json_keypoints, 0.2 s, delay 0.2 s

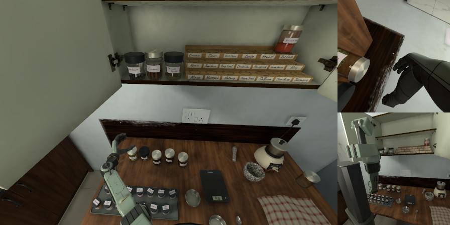R 542 561 219, 94 -26 -24, 29 95 9, 89, tips 20 2 149, 27 110 150, 5 111 150, -16 111 146. Base. Head 24 38. Camera 109 36 981, 72 32 -62, 40 -92 0
{"arm": {"points": [429.9, 592.0, 248.2, 526.6, 508.9, 214.8, 557.7, 613.1, 224.1], "thumb": [19.6, 2.1, 148.8], "index": [27.5, 110.1, 150.2], "middle": [5.3, 110.5, 150.1], "ring": [-15.9, 110.8, 145.7]}, "base": [0.0, 0.0, 0.000], "head": [0.415, 0.664]}

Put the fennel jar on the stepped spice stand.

{"arm": {"points": [429.9, 591.8, 212.3, 526.7, 508.8, 178.8, 557.7, 612.9, 188.1], "thumb": [19.8, 1.9, 148.8], "index": [27.4, 109.4, 150.2], "middle": [5.4, 110.7, 150.2], "ring": [-15.9, 111.0, 145.7]}, "base": [0.1, 0.0, 0.000]}
